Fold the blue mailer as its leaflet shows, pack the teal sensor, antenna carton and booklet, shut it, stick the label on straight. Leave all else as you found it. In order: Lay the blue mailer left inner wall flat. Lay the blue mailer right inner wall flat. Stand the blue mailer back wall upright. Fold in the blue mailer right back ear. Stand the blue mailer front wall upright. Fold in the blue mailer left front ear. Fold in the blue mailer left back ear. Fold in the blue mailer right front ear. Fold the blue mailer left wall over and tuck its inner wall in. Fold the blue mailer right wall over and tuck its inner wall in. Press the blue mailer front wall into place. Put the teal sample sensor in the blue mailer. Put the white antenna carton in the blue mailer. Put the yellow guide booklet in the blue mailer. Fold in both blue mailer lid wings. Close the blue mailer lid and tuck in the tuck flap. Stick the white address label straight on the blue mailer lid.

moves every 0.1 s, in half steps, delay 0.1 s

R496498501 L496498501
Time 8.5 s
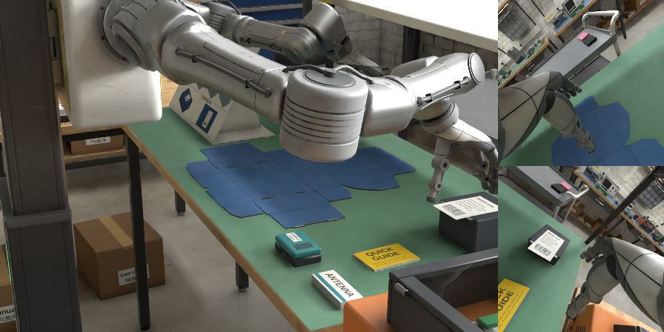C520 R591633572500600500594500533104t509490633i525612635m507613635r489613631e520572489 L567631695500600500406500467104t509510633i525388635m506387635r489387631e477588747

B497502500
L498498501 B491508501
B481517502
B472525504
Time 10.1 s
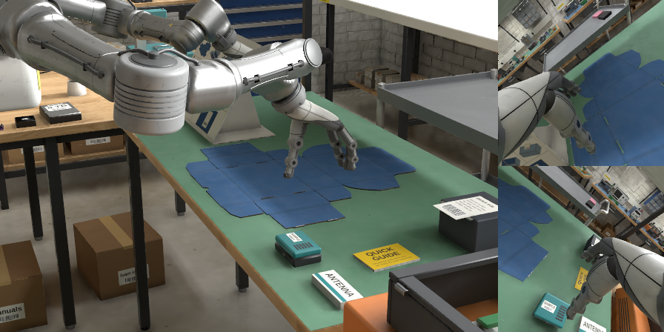C520 R529632604500600500593500537104t509490633i525612635m507613635r489613631e463573518 L500631726500600500407500463104t509510633i525388635m506387635r489387631e408588774

hold
hold
hold
hold
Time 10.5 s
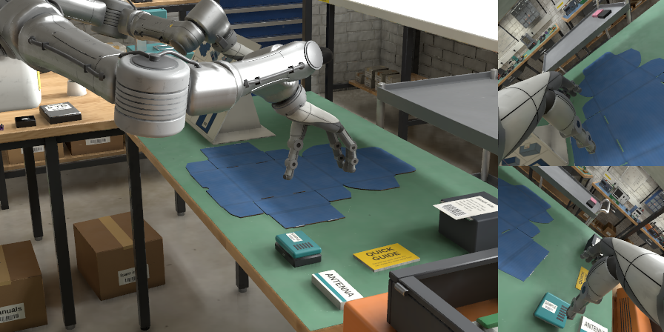C520 R530633603500600500593500537104t509490633i525612635m507613635r489613631e462572518 L501631725500600500407500463104t509510633i525388635m506387635r489387631e408588774

hold
hold
hold
hold
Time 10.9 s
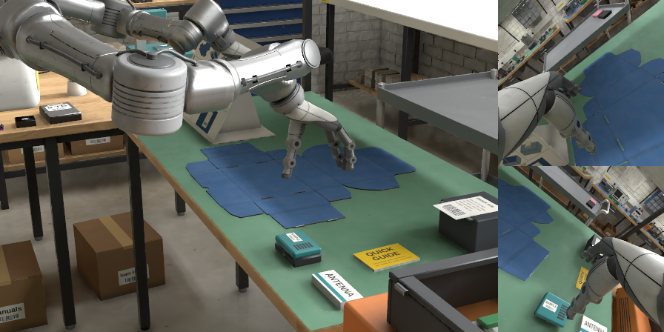C520 R529632603500600500593500537104t509490633i525612635m507613635r489613631e462572518 L500631726500600500407500463104t509510633i525388635m506387635r489387631e408588774

hold
L496498501
R496498501 L496500501
R498500501e502498506 Le500496496
R498500501e502492506 Le498488494
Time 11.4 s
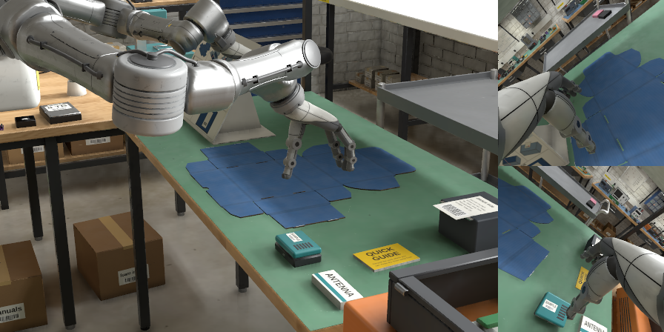C520 R529633603500600500593500537104t509490633i525612635m507613635r489613631e462572518 L500631726500600500407500463104t509510633i525388635m506387635r489387631e408588774

Re502488506 Le498484494
Re502490506 L496500501e497486493
R496496501e502490506 Le497488493
Re502492506 Le498490494
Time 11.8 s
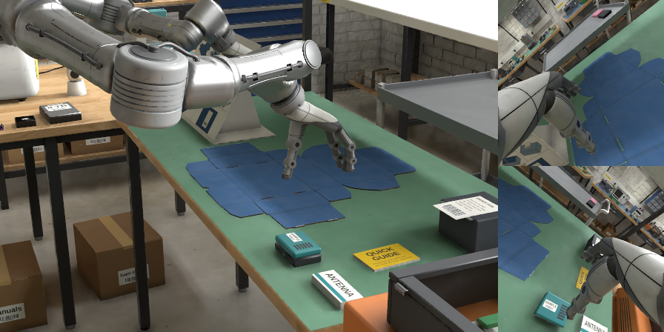C520 R530632603500600500593500537104t509490633i525612635m507613635r489613631e462569519 L501631725500600500407500463104t509510633i525388635m506387635r489387631e407584773

R496498501 L496498501
hold
L498498501
hold
hold
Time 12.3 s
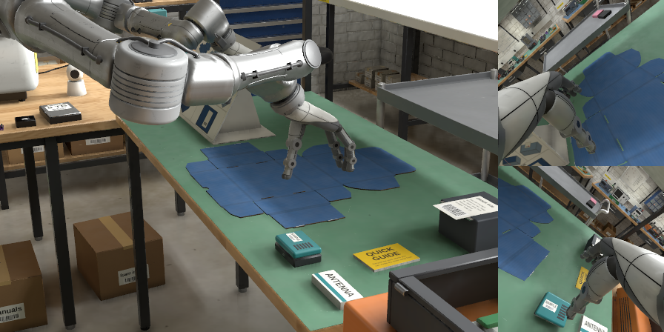C520 R529633603500600500593500537104t509490633i525612635m507613635r489613631e462568519 L501631726500600500407500463104t509510633i525388635m506387635r489387631e407584773

hold
R497498503
R492498512506502504500
R484498525516506509500e505506507
R476496543525510516500e505510507
R469492559536516521500e508508510 L496498501
